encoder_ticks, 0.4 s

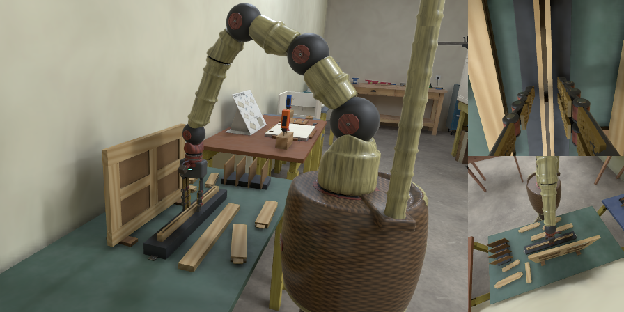R joints 31 42 16 101 1 21 76, 505 -286 67, 0 0 -100, 95 -31 0, 36. Torso joints 294. Base. Camera 349 959 627, 1 -96 -28, -100 -2 4
2404,2522,2227,3200,2057,2286,2916,36,294,0,0,2048

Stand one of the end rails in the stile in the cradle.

2428,2465,2227,3241,2033,2297,2791,74,294,0,0,2048
